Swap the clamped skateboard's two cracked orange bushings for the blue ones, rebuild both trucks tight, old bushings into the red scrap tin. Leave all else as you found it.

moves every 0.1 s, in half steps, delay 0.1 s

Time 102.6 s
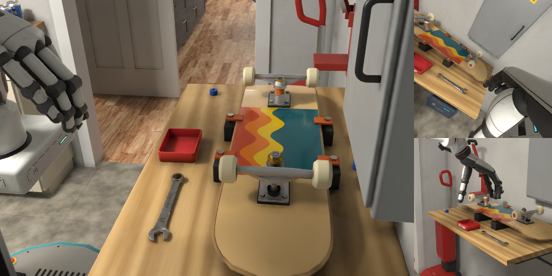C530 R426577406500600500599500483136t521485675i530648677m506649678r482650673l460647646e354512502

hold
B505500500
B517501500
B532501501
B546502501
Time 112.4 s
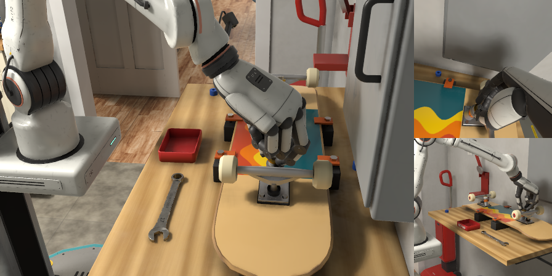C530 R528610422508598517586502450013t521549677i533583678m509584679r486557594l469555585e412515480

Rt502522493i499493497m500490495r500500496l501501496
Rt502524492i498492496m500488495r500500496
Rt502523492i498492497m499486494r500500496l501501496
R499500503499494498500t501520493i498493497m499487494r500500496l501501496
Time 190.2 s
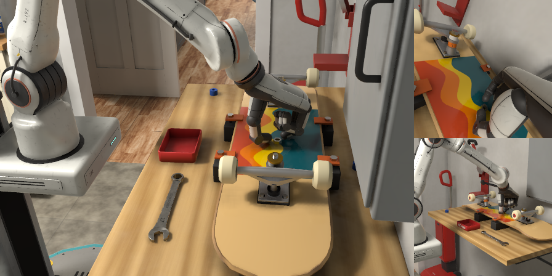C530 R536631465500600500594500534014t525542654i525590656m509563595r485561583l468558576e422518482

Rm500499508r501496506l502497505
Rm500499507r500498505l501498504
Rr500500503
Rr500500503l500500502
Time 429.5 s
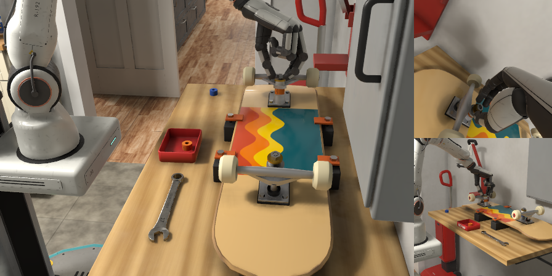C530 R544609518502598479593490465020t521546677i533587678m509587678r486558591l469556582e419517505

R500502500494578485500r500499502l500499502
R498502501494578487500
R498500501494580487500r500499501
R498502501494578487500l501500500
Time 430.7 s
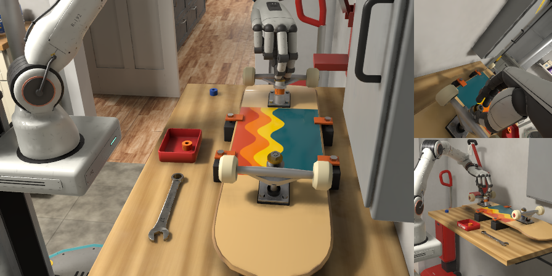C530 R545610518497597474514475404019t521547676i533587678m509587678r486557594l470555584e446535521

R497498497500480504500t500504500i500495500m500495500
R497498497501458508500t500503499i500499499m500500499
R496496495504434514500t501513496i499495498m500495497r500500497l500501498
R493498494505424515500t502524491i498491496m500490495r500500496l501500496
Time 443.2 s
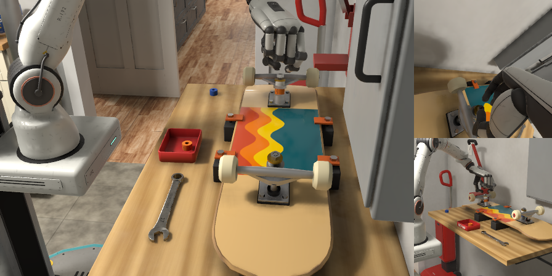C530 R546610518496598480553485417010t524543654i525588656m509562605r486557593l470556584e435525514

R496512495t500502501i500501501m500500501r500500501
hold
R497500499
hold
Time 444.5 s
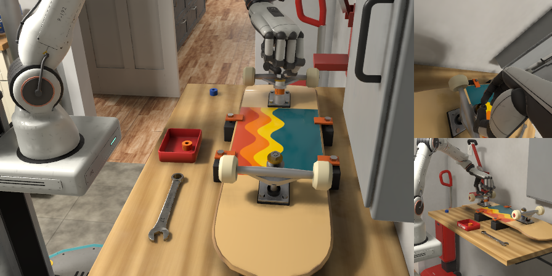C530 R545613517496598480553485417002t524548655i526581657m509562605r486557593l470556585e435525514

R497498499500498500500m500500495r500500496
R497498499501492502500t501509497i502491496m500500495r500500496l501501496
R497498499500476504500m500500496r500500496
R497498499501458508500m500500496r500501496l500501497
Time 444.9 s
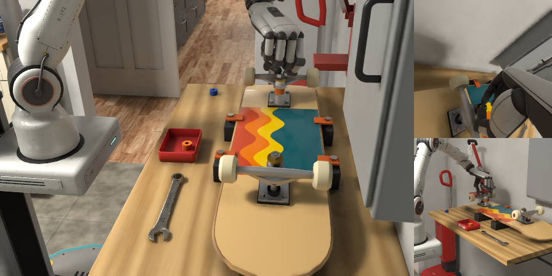C530 R545613517496598479558485420001t524549654i526581656m509562598r486557588l470556579e433524513

R497498499503446512500m500500496r500501496l500501497
R497498499503440512500m500500496r499501496l500501497
R497498499505440511500i501492496m500500496r499501496l500501497
R497496499505440511500
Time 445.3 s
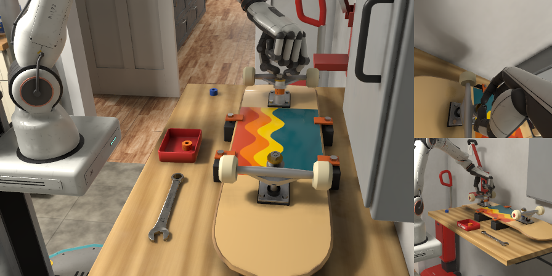C530 R545613518496598478586493449001t525549655i527581657m509562593r486558583l470558575e424519507

R495496498505440511500m500501497r500502498l500501498
R495496498505440511500
R496496500505444511500m500502498r500502498
R496496500504448509500
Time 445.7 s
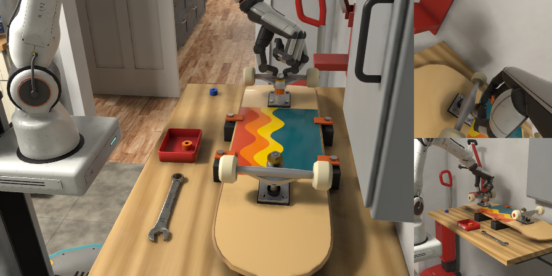C530 R545613518496598478599501486001t525549655i526581657m509562590r486560580l469559573e420516503

R497496497506452508500
R497494497506458508500
R497492499505468507500
R497488499502474506500
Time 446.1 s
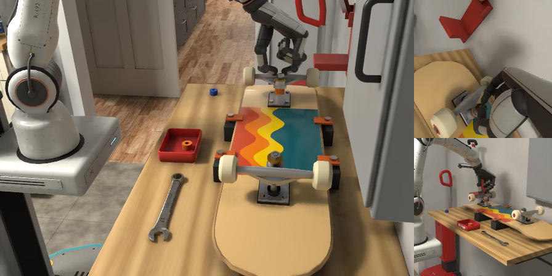C530 R545612518496598479596509525002t525549655i526581657m509564589r486560579l469559573e419516499

R497486499502482504500
R498484501503488501500
R498486501503494501500
R498490501
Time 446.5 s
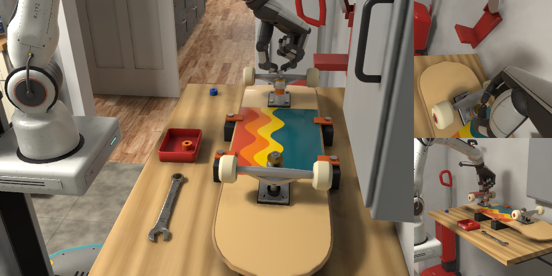C530 R545610518497598479592511537002t525549655i526581657m509564589r486560579l469559573e419516499

hold
hold
R498498494
R493498475504502500500
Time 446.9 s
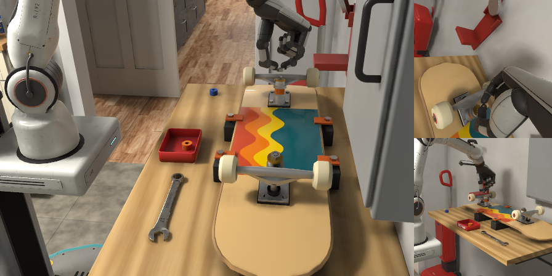C530 R545609519497598479592511538002t525549655i526581657m509564589r486560579l469559573e419516499

R489500450508502499500
R485500426512502497500
R483500409514502496500
R481500401516504497500
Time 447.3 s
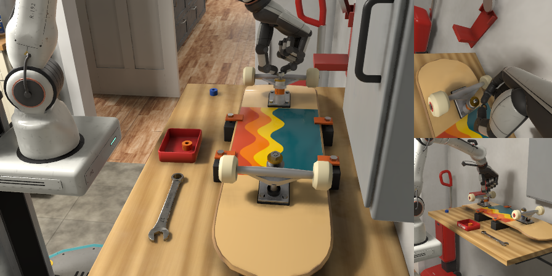C530 R543609507498599485593508537002t525549655i526581657m509564589r486560579l469559573e415515494

R482502403516504497500
R483510405514504498500
R485522415510502498500
R487542429506502499500
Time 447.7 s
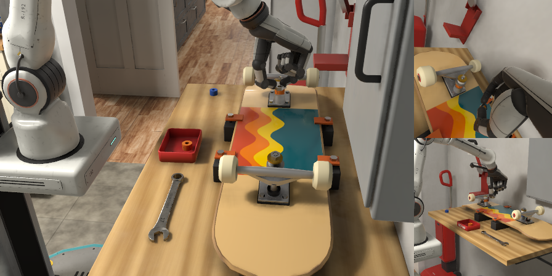C530 R539611487500600497594502535002t525549655i526581657m509564589r486560579l469559573e414514490

R488560442504502500500
R491572460
R494574470
R495556485
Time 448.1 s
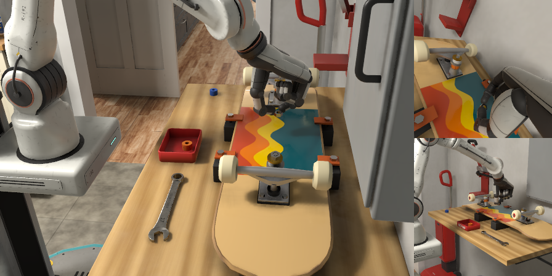C530 R538622477500600500594500535002t525549655i526581657m509564589r486560579l469559573e418516487

R498532494499500498500
R497512499
hold
hold
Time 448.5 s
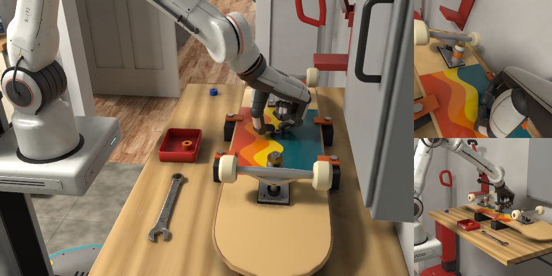C530 R537631475500600500594500535002t525549655i526581657m509564589r486560579l469559573e421517485

hold
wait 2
R499500503
hold
hold
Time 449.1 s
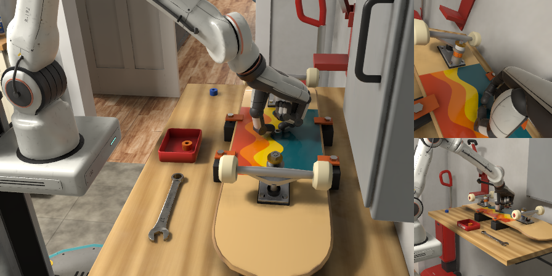C530 R537631475500600500594500535002t524549655i526581657m509564589r486560579l469559573e422517485

hold
Rt501504498i500496498
Rt500500501i500499500
Rt500499500i500501500
Rt500498500i500502500
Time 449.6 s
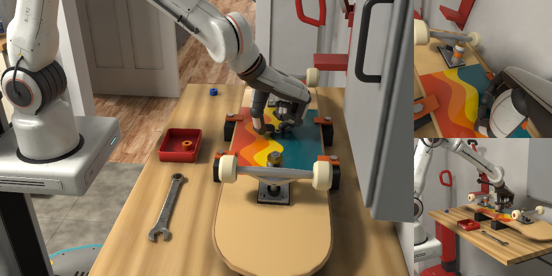C530 R537631475500600500594500535002t524549655i526581657m509564589r486560579l469559573e422517485

Rt500497500i500503500
Rt500497500i500504500m500500501r500500501l500500501
Rt500492500i499509500m500499507r500496504l500500504
Rt499489500i498512499m500499508r500497509l500499505
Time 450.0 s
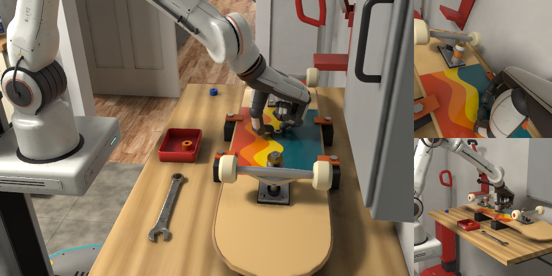C530 R537631475500600500594500535007t524546655i526586657m509564589r486560580l469559573e422517485

Rt499492501m500500508r500499506l501498505
Rt500497500m500500508r500500504
Rm500499507r500500503l501497505
Rm500499506
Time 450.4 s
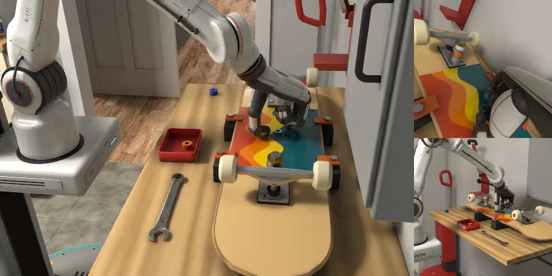C530 R537631475500600500594500535021t524537655i524596656m509563601r486557588l469557579e422517485

Rr500500503l501499504
Rr500500503
R498488501r500500503l500500502
R496470502l500500501
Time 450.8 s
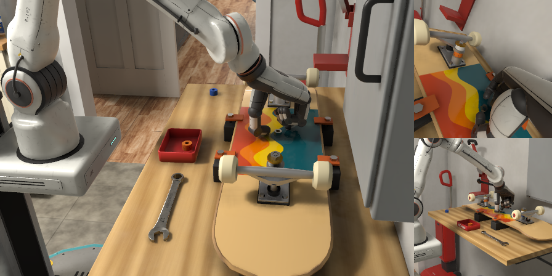C530 R538631475500600500594500535021t524537655i524597656m509562605r486557593l470555584e421517485

R498450510497504499500
R503434527496512500500
R506438543492518501500
R506458550489522500500
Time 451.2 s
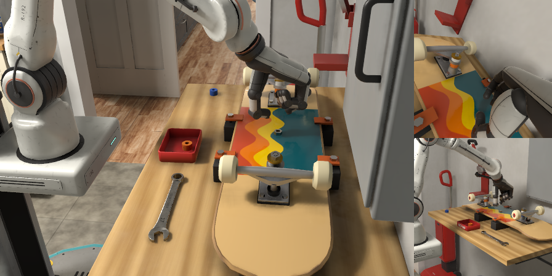C530 R538619480500600497596501527021t524537655i524597656m509562605r486557593l470555585e415515489

R506472554488524498500
R506476554491524500500
R508476553491524500500
R508478553488524498500
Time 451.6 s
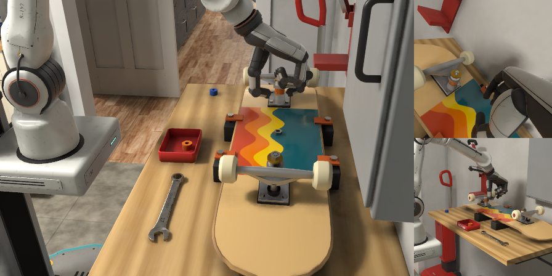C530 R540614491499599490600502509021t524537655i524597656m509562605r486557593l470555585e411514493

R508476553488522498500
R509476561488524498500
R512480573488528498500
R515488585488526498500
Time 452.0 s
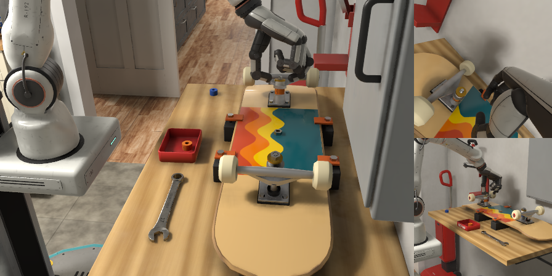C530 R542609502498599483600501493021t524537655i524597656m509562605r486557593l470555585e411514496

R513508581493516499500
R508528560
R502538525
R497530499
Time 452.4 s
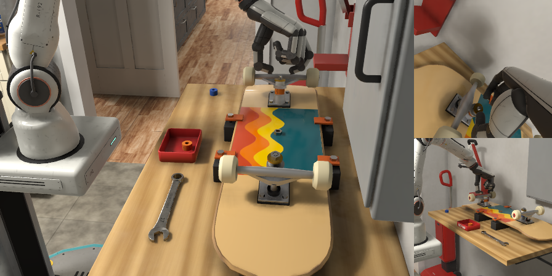C530 R545613518497598479599500483021t524537655i524597656m509562605r486557593l470555585e420516503

R497516493
hold
R497498497
hold
hold
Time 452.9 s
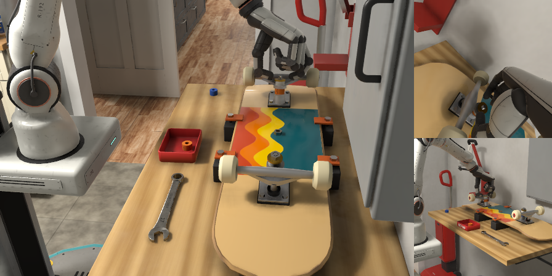C530 R545615517497598479599500484021t524537655i524597656m509562605r486557593l470555585e420517503

hold
R498498496
R498498494
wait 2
R497498499
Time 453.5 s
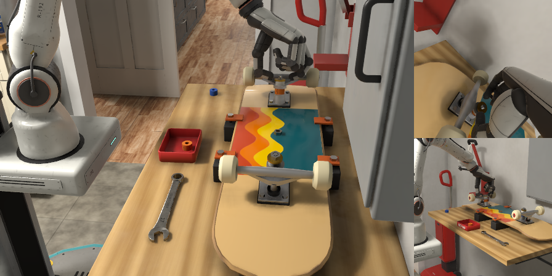C530 R545615517497598479599500484021t524537655i524597656m509562605r486557593l470555585e420516502

Rt500502500i500499500
Rt500505500i500496500
Ri500496500
Ri500496500
Ri500495500
Rt500502500
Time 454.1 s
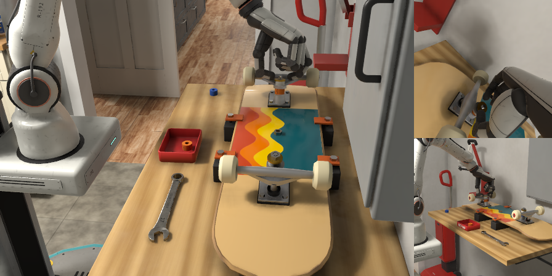C530 R545615517497598479599500484014t524542655i524593656m509562605r486557593l470555585e420516502

Rt500502500i500495500
Rt500503500i500495500
Rt500503500i500495500
Rt500499500i500499500
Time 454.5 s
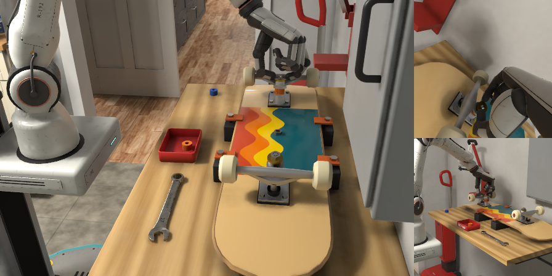C530 R545615517497598479599500484009t524544655i525587657m509562605r486557593l470555585e420516502

Rt501502498i501498498m500500499r500500499l501500499
Rt501504498i501496498m500499495r500500496l501501496
hold
R498488501t500505498i500495498m500500495r500500496l501501496
R499476503m500500495r500500496l501501496
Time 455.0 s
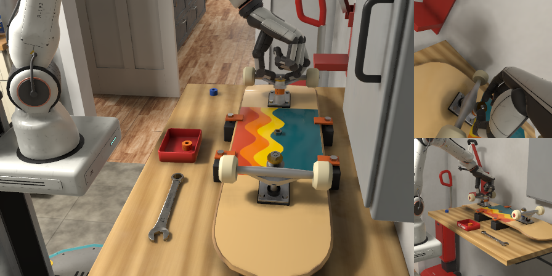C530 R545615517497598479599500484009t524543655i525587657m509561600r486557589l470556580e420516502

R498468505i501495498r500500496
R497466503m500500496r499501496l500501497
R496464486504500500500m500500496r499501496l500501497
R492464462509502500500
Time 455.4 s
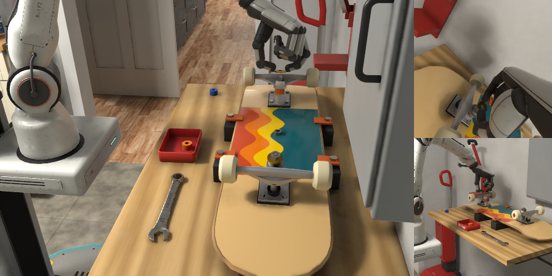C530 R545608517497598480599500484009t524543655i525587657m509561594r486558584l470558576e417516502

R488478431514502498500m500501496r500501497l500501497
R482500408518500497500
R481518395518500497500
R482526397518500497500t501505498m500502498r500502498l500501499
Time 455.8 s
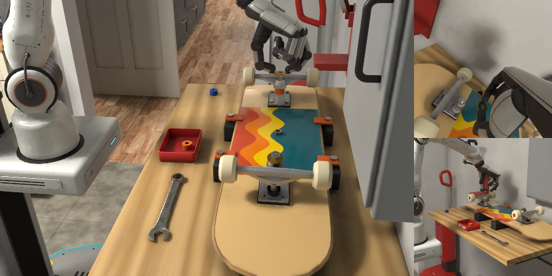C530 R542607500498600492599500483010t524543655i525587657m509562590r486559581l469559573e411514496

R484544413514500496500
R487562429510500498500
R489580450
R491582465
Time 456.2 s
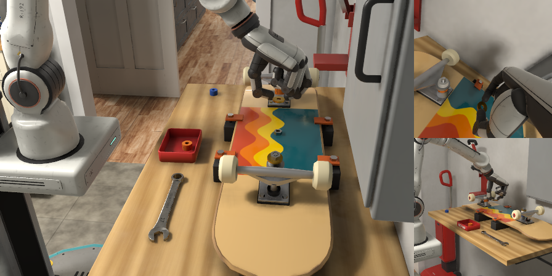C530 R540618486499600500599501484011t524543655i525586657m509564589r486560580l469560573e410514493

R494568481499502498500
R496546491
R497522497
hold
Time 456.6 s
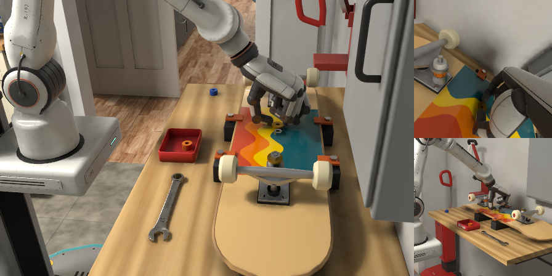C530 R539631482500600500599500483011t524543655i525586657m509564589r486560580l469560573e416515492

hold
hold
hold
hold
R499498503
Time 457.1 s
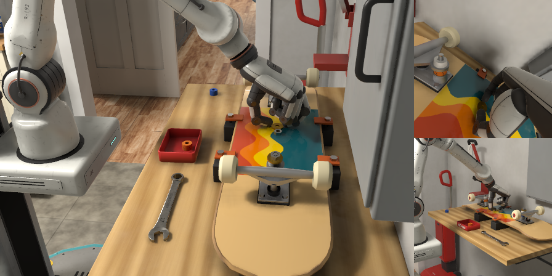C530 R539631482500600500599500483011t524543655i525586657m509564589r486560580l469560573e416515492

hold
hold
hold
Rt500503499i500497499
Rt500501500i500499500
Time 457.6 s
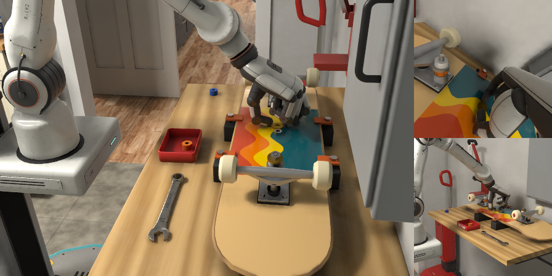C530 R539631482500600500599500483011t524543655i525586657m509564589r486560580l469560573e416515492

Rt500499500i500501500
Rt500498500i500502500
Rt500497500i500503500
Rt500494500i499508500m500498507r500497504l500500503
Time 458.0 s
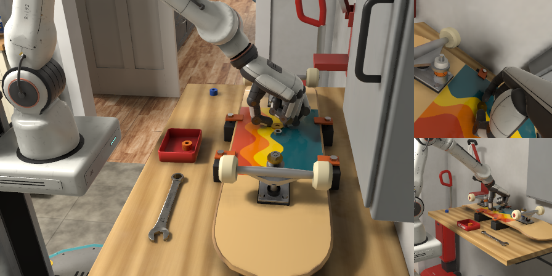C530 R539631482500600500599500483013t524542655i525588657m509564589r486560580l469560573e416515492

Rt500496500m500499508r500497509l501497507
Rt500498500m500500508r500500507l502495506
Rm499500508r500500504l501498506
Rm499499507r500500503l500500504
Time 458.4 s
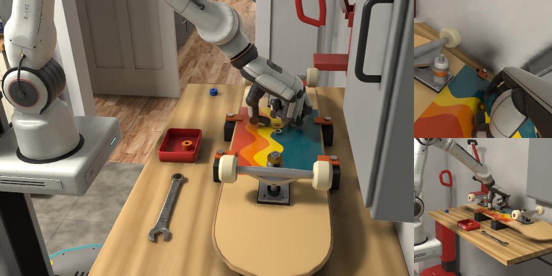C530 R539631482500600500599500483020t524538655i524595657m509563598r486558587l470556579e416515492

R497492499m500499506l500500504
R497474499r499500503
R501452506498500501500r499500503l501500502
R502436521496500502500r500500503
